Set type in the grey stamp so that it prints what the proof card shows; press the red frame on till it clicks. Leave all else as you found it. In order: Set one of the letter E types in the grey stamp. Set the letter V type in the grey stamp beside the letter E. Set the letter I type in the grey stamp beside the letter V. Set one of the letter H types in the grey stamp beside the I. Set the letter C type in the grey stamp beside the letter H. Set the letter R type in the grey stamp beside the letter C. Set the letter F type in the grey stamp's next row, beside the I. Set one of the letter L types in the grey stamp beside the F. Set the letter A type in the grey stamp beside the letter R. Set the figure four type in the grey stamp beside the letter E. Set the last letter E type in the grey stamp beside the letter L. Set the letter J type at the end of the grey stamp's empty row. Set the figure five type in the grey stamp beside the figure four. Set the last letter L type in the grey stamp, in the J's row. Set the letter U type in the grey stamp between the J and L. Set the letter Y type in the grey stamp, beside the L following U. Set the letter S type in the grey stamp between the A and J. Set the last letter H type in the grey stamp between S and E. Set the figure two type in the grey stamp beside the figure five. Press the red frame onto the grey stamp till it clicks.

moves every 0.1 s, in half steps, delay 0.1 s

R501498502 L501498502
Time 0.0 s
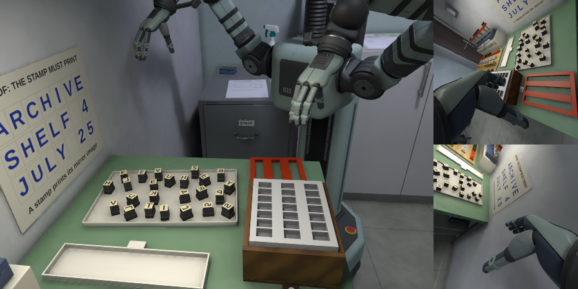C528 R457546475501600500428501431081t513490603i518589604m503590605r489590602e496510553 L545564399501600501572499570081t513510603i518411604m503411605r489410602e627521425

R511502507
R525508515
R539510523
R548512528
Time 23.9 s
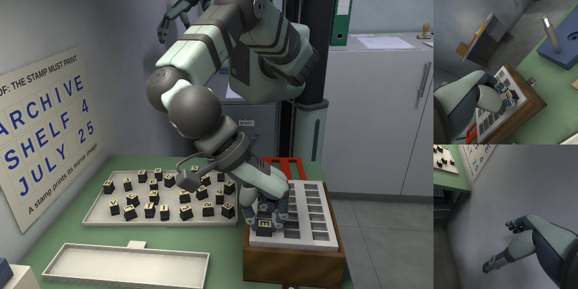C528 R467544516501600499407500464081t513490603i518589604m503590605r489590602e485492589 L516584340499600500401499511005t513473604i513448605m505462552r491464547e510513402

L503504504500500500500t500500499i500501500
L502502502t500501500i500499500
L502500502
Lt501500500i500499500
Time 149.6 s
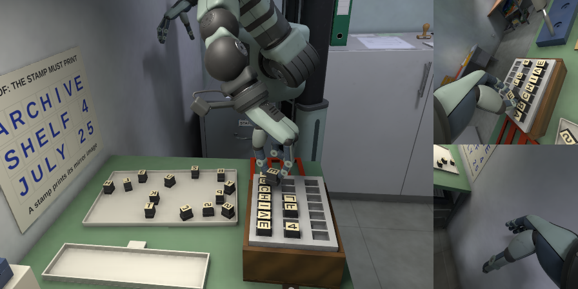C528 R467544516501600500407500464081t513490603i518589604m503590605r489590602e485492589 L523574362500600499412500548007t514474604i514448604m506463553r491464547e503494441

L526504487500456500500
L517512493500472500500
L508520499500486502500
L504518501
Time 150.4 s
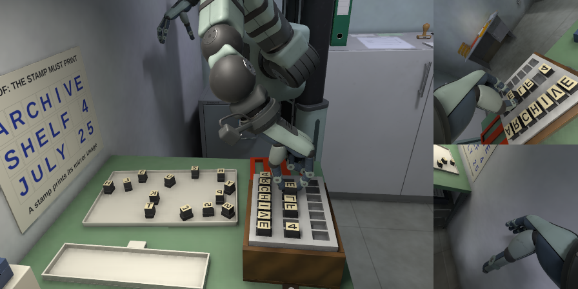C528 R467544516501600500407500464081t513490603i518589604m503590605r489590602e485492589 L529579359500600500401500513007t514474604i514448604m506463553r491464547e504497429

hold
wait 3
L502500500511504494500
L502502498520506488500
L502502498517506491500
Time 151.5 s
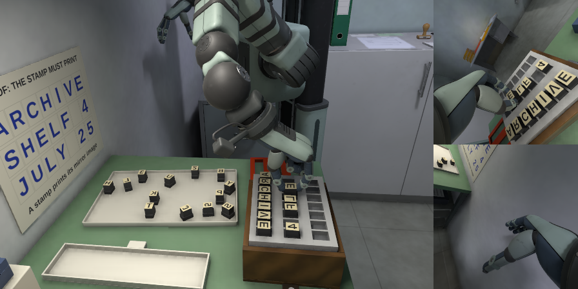C528 R467544516501600500407500464081t513490603i518589604m503590605r489590602e485492589 L529580358506599510402504517007t514475604i514448604m506463553r491464547e502500427

L500508502
L502508502
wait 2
L502502502
L502498502500500500500t499490497i500508498
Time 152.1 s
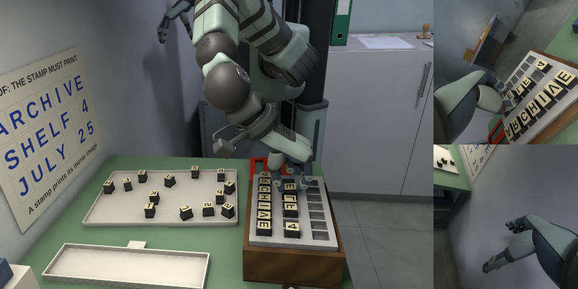C528 R467544516501600500407500464081t513490603i518589604m503590605r489590602e485492589 L529580358506599509402504517007t514475604i514448604m506463553r491464547e502501426

L502494502
L502490502
L502490502
hold
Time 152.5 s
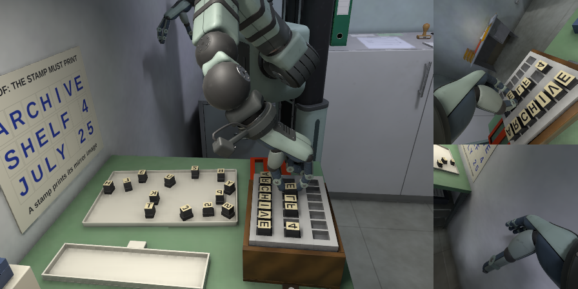C528 R467544516501600500407501464081t513490603i518589604m503590605r489590602e485492589 L529580358506599510402504517007t514475604i513448605m506463553r491464547e502500427

Li502510497
hold
hold
hold
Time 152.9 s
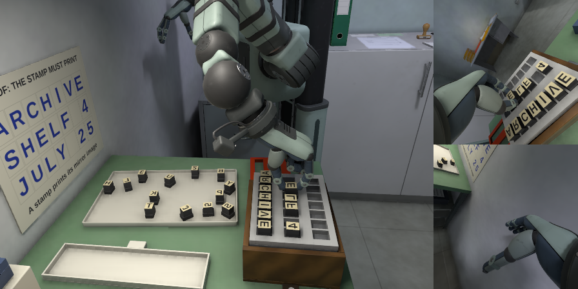C528 R467543516501600500407500464081t513490603i518589604m503590605r489590602e485492589 L529579358506599510402504517007t513475604i513448605m506463553r491464547e502500427

hold
hold
hold
hold
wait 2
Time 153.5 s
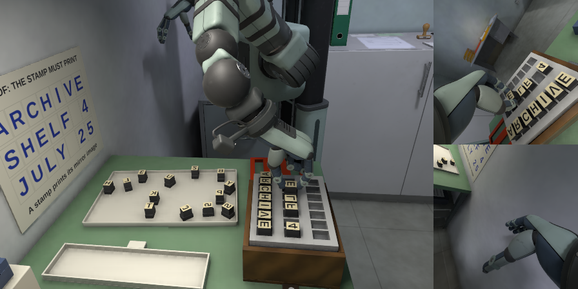C528 R467544516501600500407500464081t513490603i518589604m503590605r489590602e485492589 L529579358506599509402504517007t513474604i514448605m506463553r491464547e502500427

hold
L502500502497494505500
L501500504495488507500
hold
L502500502498496502500
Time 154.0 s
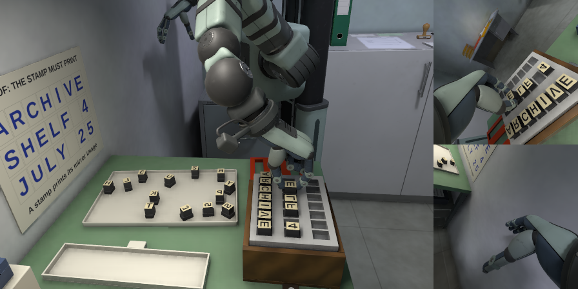C528 R467544516501600500407500464081t513490603i518589604m503590605r489590602e485492589 L529579359502600508401501512007t513474604i514448605m506463553r491464547e503499427

L502504502
L500506502
L500506502
L502506502
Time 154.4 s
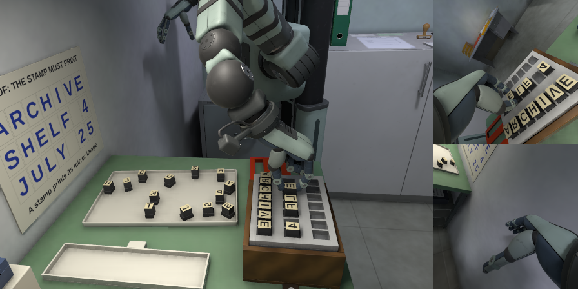C528 R467544516501600500407500464081t513490603i518589604m503590605r489590602e485492589 L529580359502600507401501511006t513474604i514448605m506463553r491464547e504499426

hold
hold
hold
L502508502t503483494i502516494
L500510502t504475490i504524489
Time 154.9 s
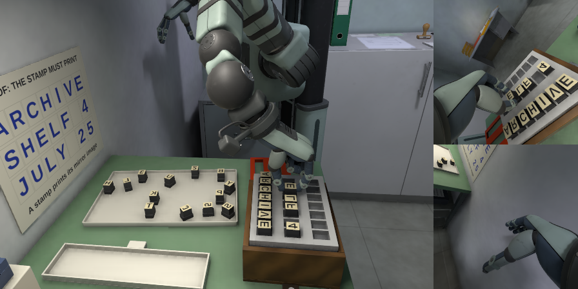C528 R467544516501600500407500464081t513490603i518589604m503590605r489590602e485492589 L529580359502600507401501511006t513474604i514448605m506463553r491464547e504499426

L500514502t504475489i504524489
L502516502i505524489
L502520502
L502524502
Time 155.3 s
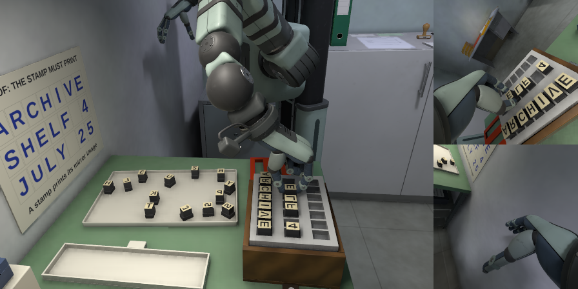C528 R467544516501600500407500464081t513490603i518589604m503590605r489590602e485492589 L529581359502600506401501511005t513473603i513448604m506463553r491464547e504499425

L502522502
L502518502
hold
hold
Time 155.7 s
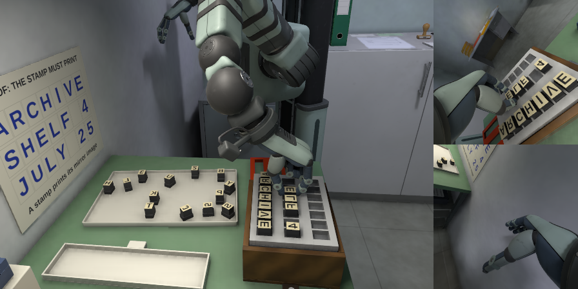C528 R467544516501600500407500464081t513490603i518589604m503590605r489590602e485492589 L529583359502600506401501511005t513473603i513448604m506463553r491464547e504500425

L502510502t501487496i502513496
L502504502500500500500t499500500i500501500
L502502502t500501500i500499500
L502500502
Lt500500499i500499500
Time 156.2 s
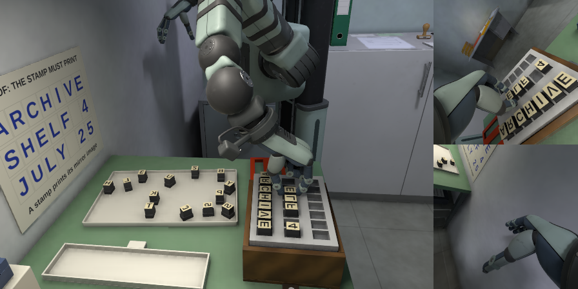C528 R467544516501600500407501464081t513490603i518589604m503590605r489590602e485492589 L529582359502600506401501511008t513475604i513447605m506463553r491464547e504500425

Li500499500
Lt500505500i500495500
L500496502t500508501i500492500m500501504r500501504
L498488502t500508501i500494500m500501506r501502505
L494478503500498500500t500504501m500501506r501502506
